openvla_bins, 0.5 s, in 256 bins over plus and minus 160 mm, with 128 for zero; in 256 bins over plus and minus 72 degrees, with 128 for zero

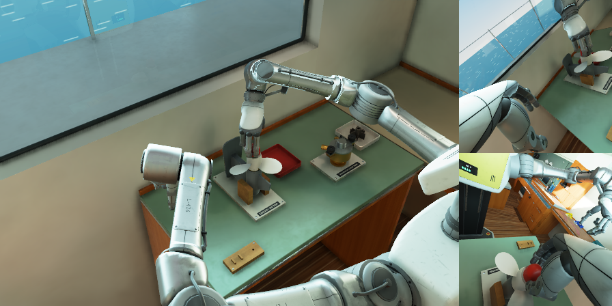R 78 -15 1376, 2 75 67, -24 65 -72, 32, tips 15 27 134, 26 75 135, 7 75 135, -11 43 71. L -150 104 1125, 2 75 66, 28 63 -72, 59, tips 12 -13 134, 26 -89 136, 7 -89 136, -11 -44 71. Camera 1123, -2 -75 -66

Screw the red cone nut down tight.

129 128 128 129 175 170 33 129 139 125 128 121 127 127 121 126 128 127 125 128 128 128 128 128 128 146 128 128 128 128 128 128 128 128 128 128 128 128
